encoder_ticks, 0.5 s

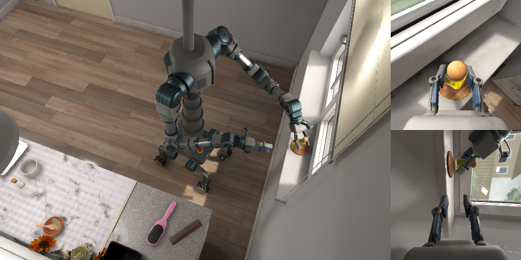R joints 3 13 -21 117 8 -31 96, 537 -81 178, 91 40 -13, 12 6 99, 33. L joints 48 13 -38 80 -145 62 4, 685 39 174, 64 -40 -66, -53 -85 1, 42. Torso joints 417. Base. Camera 557 -820 1510, -27 41 -87, 84 54 0
2082,2200,1804,3381,2137,1692,3139,33,2590,2200,1612,2960,393,2750,2099,42,417,0,0,2048

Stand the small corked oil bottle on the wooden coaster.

2082,2200,1804,3381,2137,1692,3139,33,2584,2201,1611,2953,393,2739,2094,32,417,0,0,2048
